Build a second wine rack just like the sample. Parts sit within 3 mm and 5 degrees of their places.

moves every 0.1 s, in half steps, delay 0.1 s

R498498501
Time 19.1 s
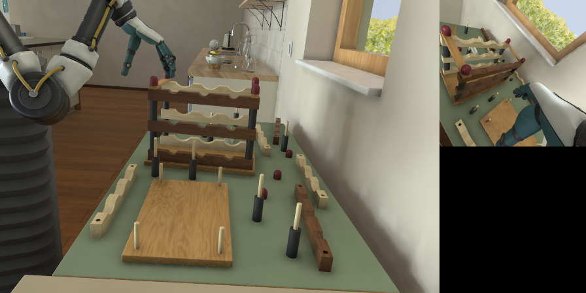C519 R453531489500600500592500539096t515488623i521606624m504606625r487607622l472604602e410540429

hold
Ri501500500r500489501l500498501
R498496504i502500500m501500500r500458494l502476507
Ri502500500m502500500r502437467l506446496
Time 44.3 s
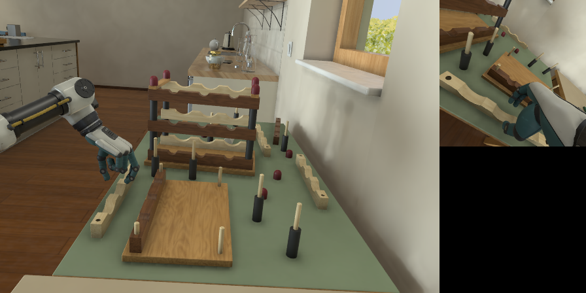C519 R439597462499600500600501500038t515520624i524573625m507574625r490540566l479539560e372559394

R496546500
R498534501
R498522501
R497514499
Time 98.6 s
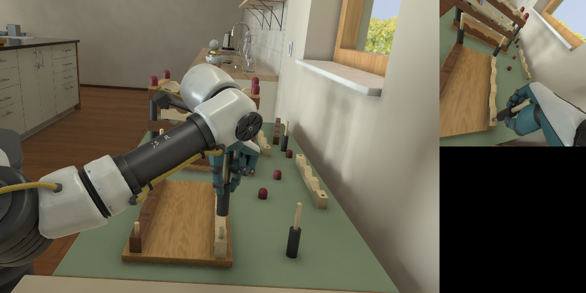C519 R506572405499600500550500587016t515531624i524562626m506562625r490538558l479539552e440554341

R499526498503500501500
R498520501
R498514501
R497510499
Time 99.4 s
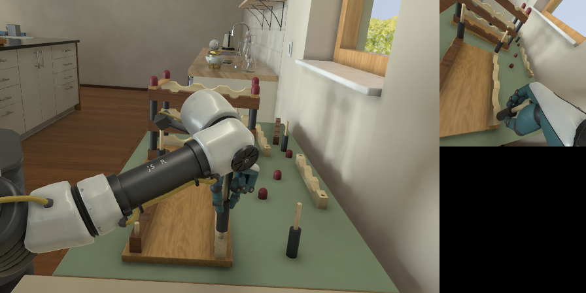C519 R506581405499600502550499587016t515531624i524562626m506562625r490538558l479539552e437557339

R497516502
R497510502
R497506499
R497502499
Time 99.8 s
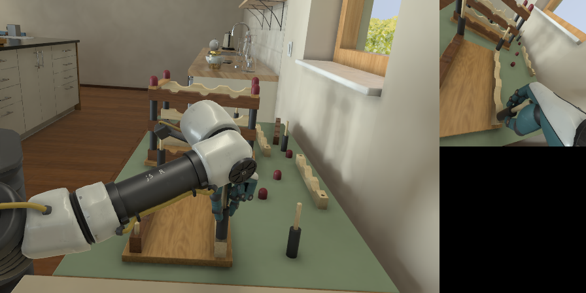C519 R506585405499600502550499587016t515531624i525562626m506562625r490538558l479539552e436558340

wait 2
Rt501506498i499496499m500497499
Rt500499500i500499500m500499500
Rt500498500i500502500m500502500
Rt500496500i500504500m500504500
Rt500490500i500512499m500511500r500500502l500500502
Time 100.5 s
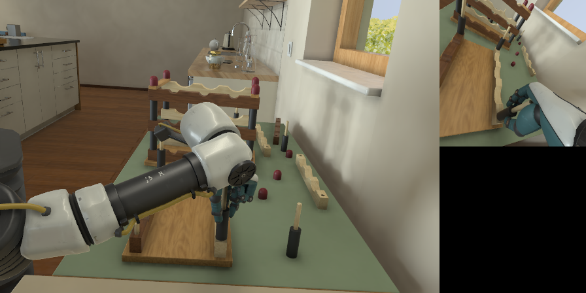C519 R506585405499600502550499587019t515529624i525564626m506563625r490538558l479539552e435558340

Rt500491500i499511499m500510500r500501505
Rt500495500i499506500m500506500r500501504l500500504
Rl501499503
Ri500499500r500501502
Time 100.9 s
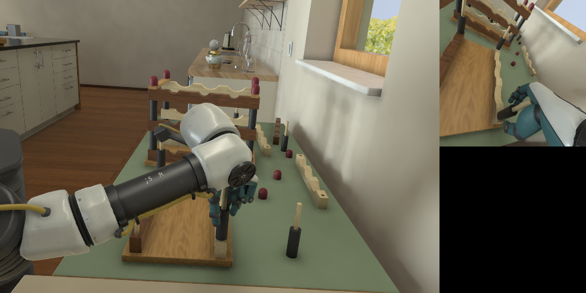C519 R506585405499600502550499587039t515520624i524575625m506574625r490538562l479539555e435559339

Rl500500502
R498492501
R498488501r500501501
R498478501r500501501l500500502
R497468502r500501501
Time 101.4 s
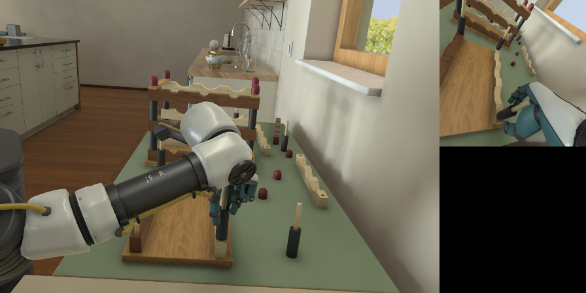C519 R506585405499600502550499587038t515520624i524574625m506574625r490539564l478539558e436558340

R497446502
R498420501r500500501
R508410498500502500500
R529424494500506500500
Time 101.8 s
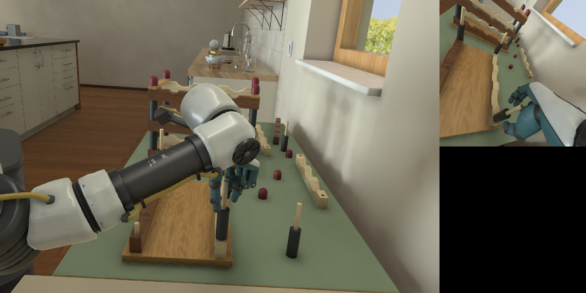C519 R506576405499600502550499587038t515520624i524574625m506574625r490540566l478539560e438555340

R555456495500512500500
R581490503500518500500
R596514513497524499500
R600524524497526499500
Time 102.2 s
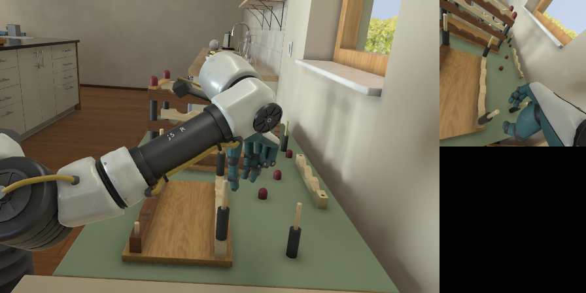C519 R516566404499600503556498583038t515520624i524574625m506574625r490540566l478539560e445553347

R597526531496528498500
R588524531498526497500
R575520528498522497500
R558516524498518497500
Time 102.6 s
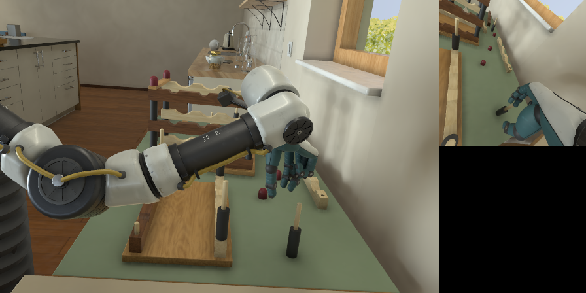C519 R535572409499600501569500572038t515520624i524574625m506574625r490540566l478539560e453552364

R541512518496514498500
R525508511
R512502505499504498500
R503498501
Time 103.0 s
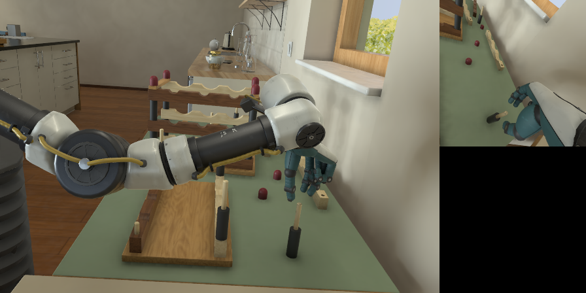C519 R545575413499600500576501565038t515520624i524574625m506574625r490540566l478539560e457548372

hold
hold
hold
R497516502
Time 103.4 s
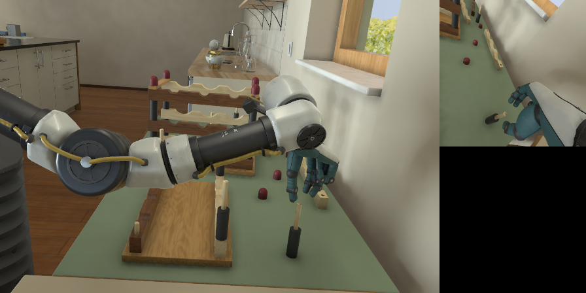C519 R545575413500600500576500565038t515520624i524574625m506574625r490540566l478539560e457548373

R497540502
R497566502
R498578501
R496576500
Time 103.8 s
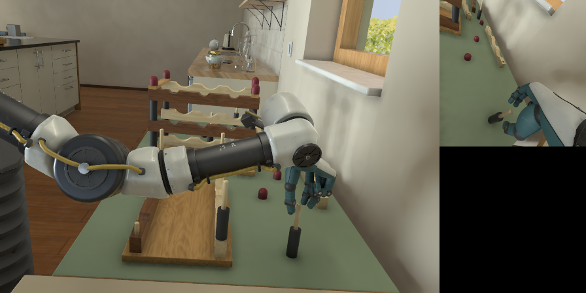C519 R546584413500600500576500565038t515520624i524574625m506574625r490540566l478539560e456551373

R496564500
R496544500
R498528501
R498514501
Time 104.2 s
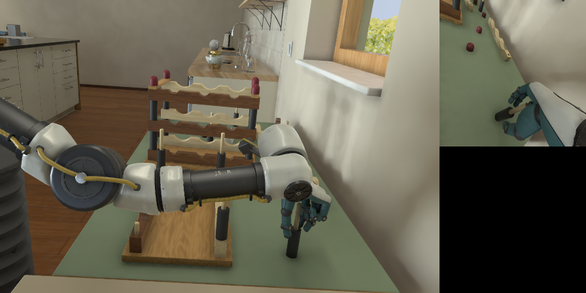C519 R545596413500600500576500565038t515520624i524574625m506574625r490540566l478539560e454555373

R497508502
hold
hold
R497494499
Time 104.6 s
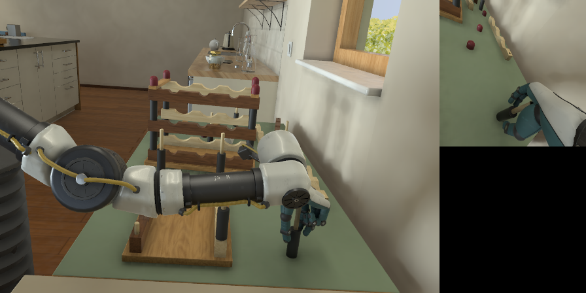C519 R545598413500600500576500565038t515520624i524574625m506574625r490540566l478539560e454555374

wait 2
Rt500505500i500495500m500495500
hold
Ri500495500m500495500
Rt500504500i500495500m500495500
Rt500504500i500495500m500495500
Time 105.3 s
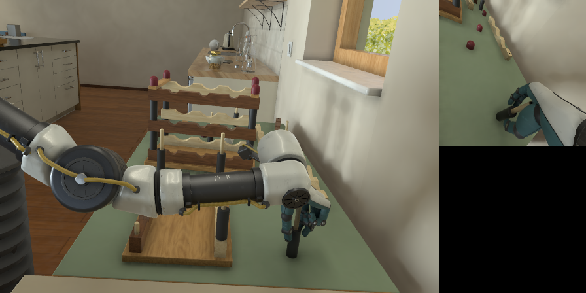C519 R546598413500600500576500565029t515525624i524569625m506569625r490540566l478539560e454555374

Rt500504500i500495500m500495500
Rt500504500i500495500m500495500
Rt500504500i500495500m500495500
Rt500499500i499500500m500495500
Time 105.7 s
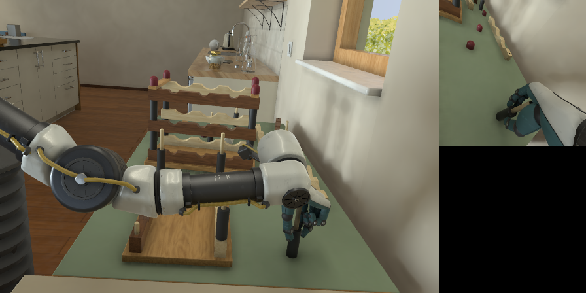C519 R546598413500600500576500565020t515528625i524563626m506563625r490540566l478539560e454555374

Rt501507498i499497499m500498499r500500499l501501499
Rt501514496i499494498m500496497r500500497l501501498
Rl501500497
Rr500500497l501500497
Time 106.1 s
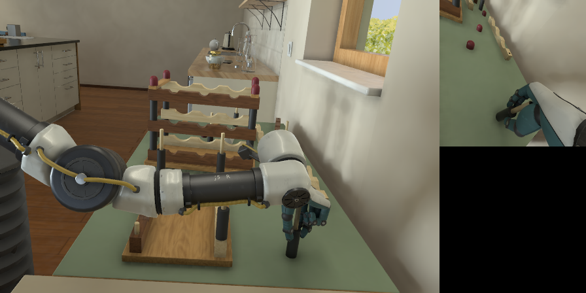C519 R546598413500600500576500565017t515529624i524562626m506561625r490540565l479539559e454555374

Ri499493498m500495498r500500497
Rr500500497l500500498
Rt502512497r500500497l500500498
hold
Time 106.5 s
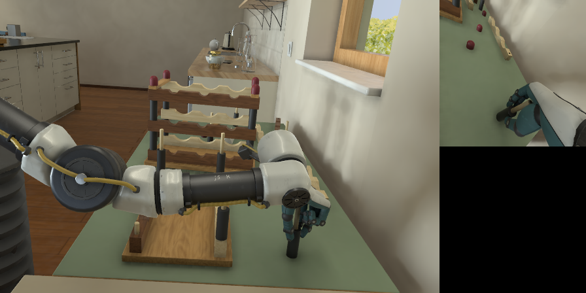C519 R546598413500600500576500565017t515530624i524562626m506561625r490540561l479539556e454555374

Rr500498498l500501498
hold
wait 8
R496474500
R493450500499498498500
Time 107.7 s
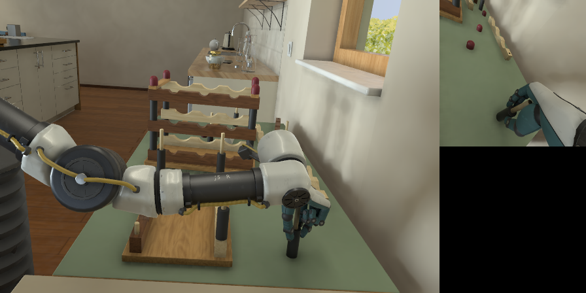C519 R546598413500600500576500565017t515530624i524562626m506561625r490538559l479540553e454555374

R478420494501490497500
R462404490502484499500
R448396487502476499500
R441396486502472499500
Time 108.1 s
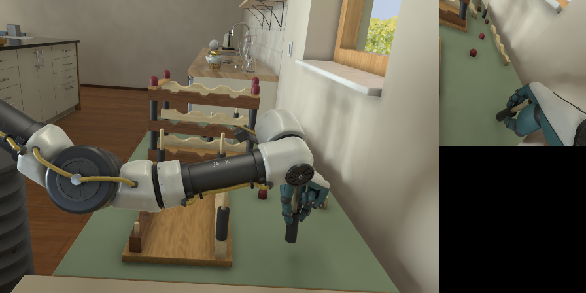C519 R542586412501600500572499569017t515530624i524562626m506561625r490538559l479540553e453554370

R435396485501470497500
R433398484501468497500
R429400486501466497500
R425402487501466497500
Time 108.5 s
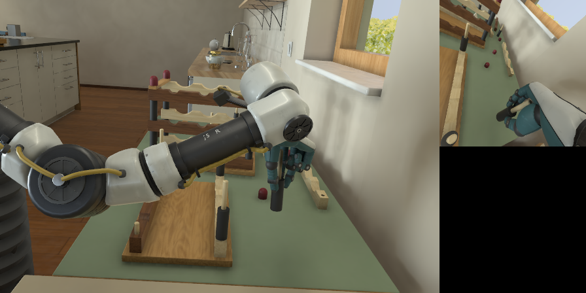C519 R531567409503600501558497581017t515530624i524562626m507561625r490538559l479540553e452552361

R420408487501464497500
R413416487501462497500
R406438491501460497500
R401460494500460500500
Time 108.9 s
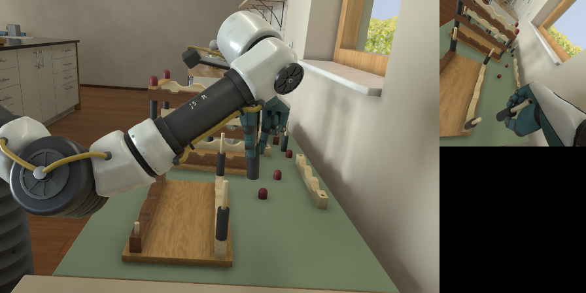C519 R516550407505600502537496593017t515530624i524562626m507561625r490538559l479540553e452547354

R397492496498460501500
R397516498498460504500
R399538502496458505500
R400550504497458507500
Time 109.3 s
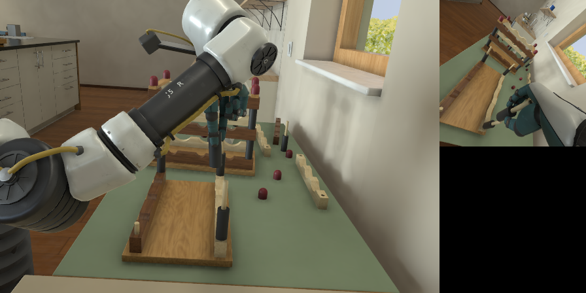C519 R498547405505600502512497599017t515530624i524562626m507561625r490538559l479540553e447547345

R400558504496458505500
R402562503496460505500
R408562501498464504500
R418560500500468504500
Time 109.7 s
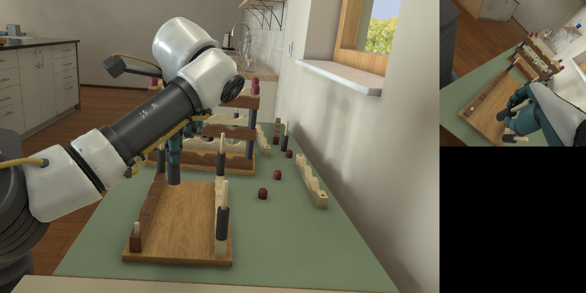C519 R479558406502600500485500599017t515530624i524562626m507561625r490538559l479540553e439549335

R436552498500476504500
R452542498499482503500
R469526500500488500500
R482514501
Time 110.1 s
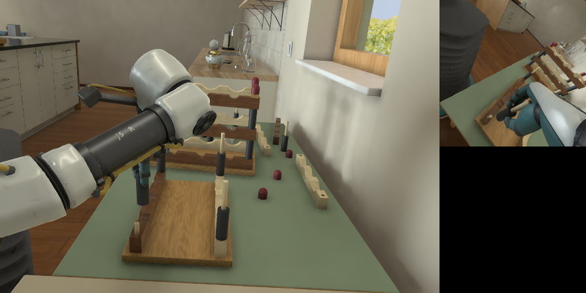C519 R466569405500600500468500595017t515530624i524562626m507561625r490538559l479540553e432547328

R491504501
hold
hold
hold
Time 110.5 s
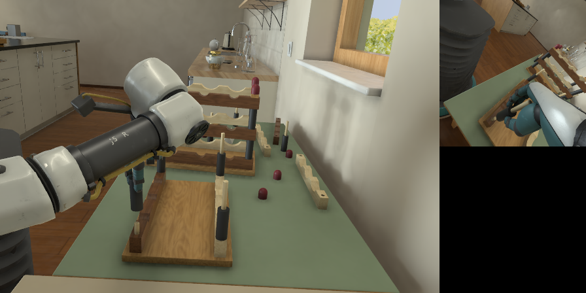C519 R464571405501600500465500594017t515530624i524562626m507561625r490538559l479540553e431546326

hold
hold
hold
R499498503
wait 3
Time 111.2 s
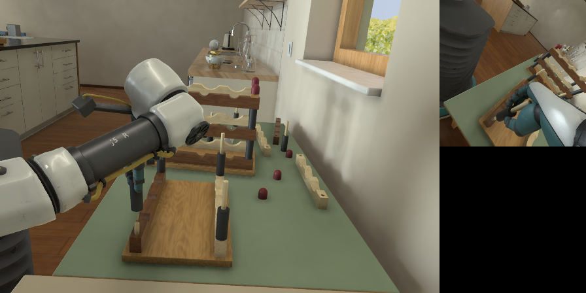C519 R464571405500600500465500594017t515530624i524562626m506561625r490538559l479540553e431547326

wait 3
R499508503499500503500
R499520503500500507500
R499528503500500507500
R498526501
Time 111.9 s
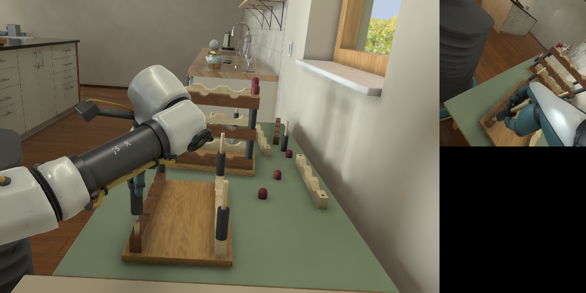C519 R464574405497600500465499594017t515530624i524562626m506561625r490538559l479540553e431549328

R498520501
R498514501500500500500
R498510501
R498512501
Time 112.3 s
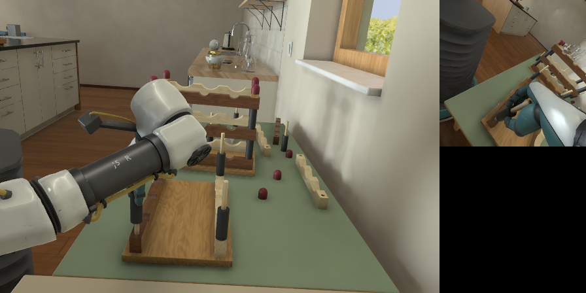C519 R464579405496600500465499594017t515530624i524562626m506561625r490538559l479540553e429553329

R498516501
R498520501
R498518501
R497516502
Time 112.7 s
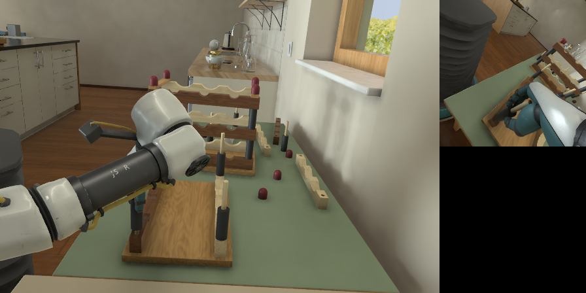C519 R464583405496600500465499594017t515530624i524562626m506561625r490538559l479540553e428554329

R497510502
R498506501
R498502501
hold
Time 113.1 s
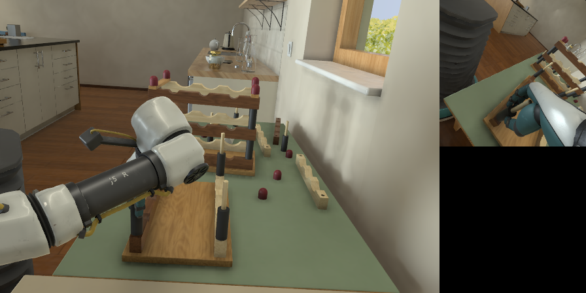C519 R464585405496600500465499594017t515530624i524562626m506561625r490538559l479540553e427556329

hold
Rt501506499i499497499m500498499
Rt500501500i500501500m500500501
Rt500498500i500502500m500502500
Rt500496500i500504500m500504500
Rt500490500i500511500m500512500r500500502l500500502
Rm500511500l500499504
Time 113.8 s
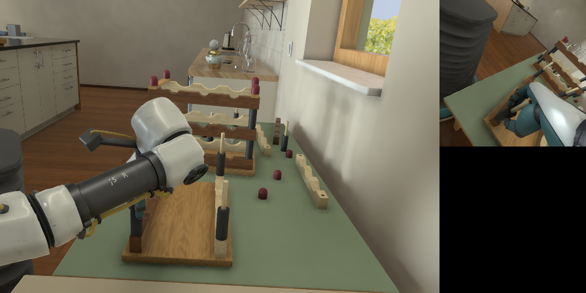C519 R464585405496600500465499594024t515526624i524566626m507564625r490538559l479540553e427556329

Rt500496500i500506500r500501505
Rr500501503l500499504
Ri499500500l500500502
Rr500501501l500500502
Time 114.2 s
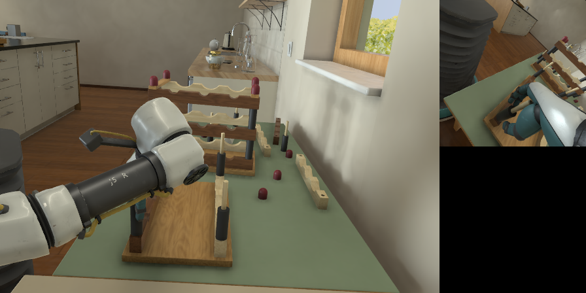C519 R464585405496600500465499594039t515520624i524574626m507574625r491539563l478539558e427556329

Rr500501501
Rr500501501
R498494501r500500502
R498488501r500500502
R498476501r500501501
R498462501
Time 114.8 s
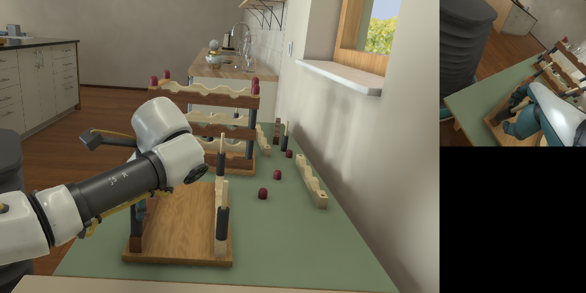C519 R464585405496600500465499594038t515520625i523574626m507574625r491539565l478539559e427555329

R498438501
R497408502
R500396488500492500500
R509406464502480499500
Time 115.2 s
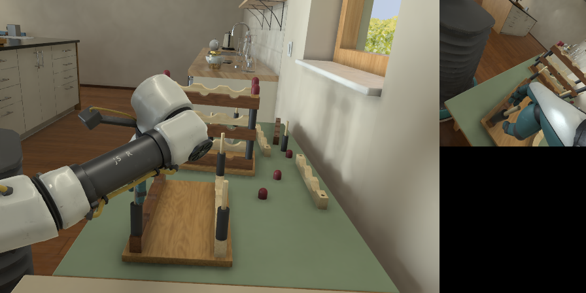C519 R464574405496600500465499594038t515520625i523574626m507574625r491540566l478539559e431551329

R517434443501468497500
R520462432501462495500
R518490433500458493500
R516512437500456493500
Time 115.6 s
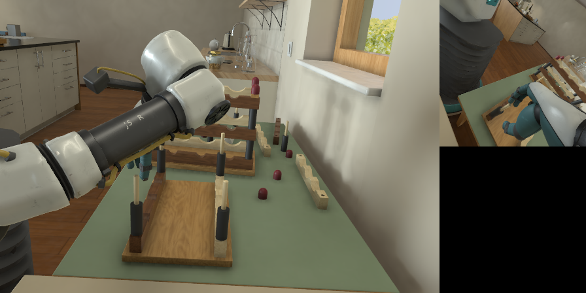C519 R467560396498600501449499586038t515520625i523574626m507574625r491540566l478539559e434543327

R513528443499456491500
R512536446499456491500
R513538448498458489500
R513540451497458488500
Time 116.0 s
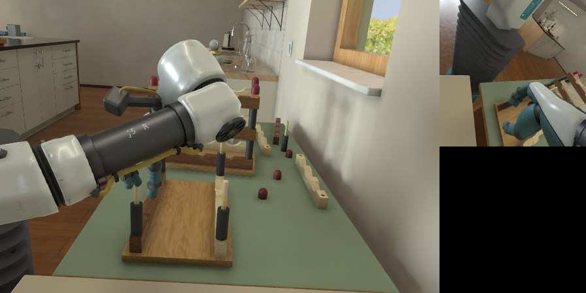C519 R471565384504600501427502568038t515520625i523574626m507574625r491540566l478539559e433541325

R515538454498458485500
R518536457499458482500
R519532458499460482500
R523528461499460482500
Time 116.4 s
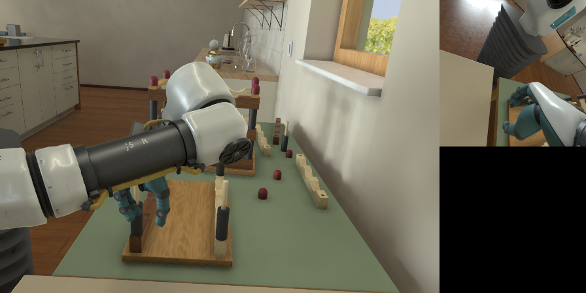C519 R475573375512599503411510545038t515520625i523574626m507574625r491540566l478539559e432539324

R526522461499460482500
R528514465498460480500
R523508472498468485500
R511502487
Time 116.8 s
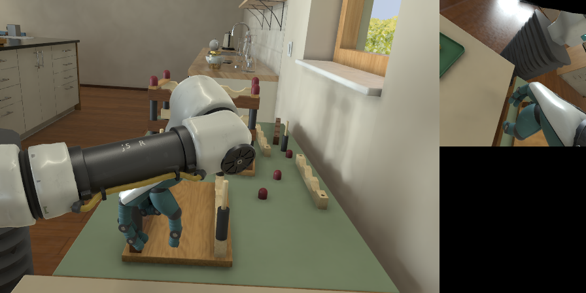C519 R480578367523597507404521520038t515520625i523574626m507574625r491540566l478539559e431536322

R502498496
R498496501499500498500
hold
hold
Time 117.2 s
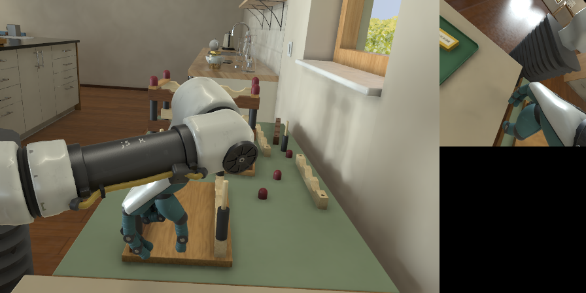C519 R482579366525596509404524512038t515520625i523574626m507574625r491540566l478539559e431536322

R509498488499486494500
R524498474497470488500
R532498464495460484500
R532496464495458484500
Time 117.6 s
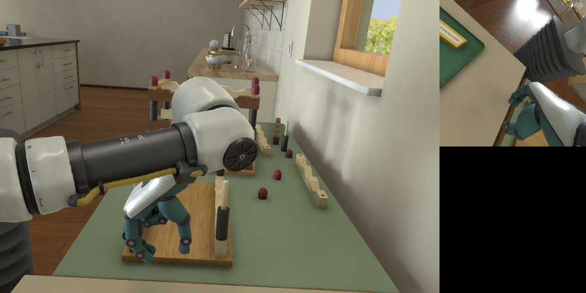C519 R485579363528595510404528504038t515520625i523574626m507574625r491540566l478539559e431535322

R530494464494458485500
R528494465492458486500
R525494464489460490500
R522494463489460493500
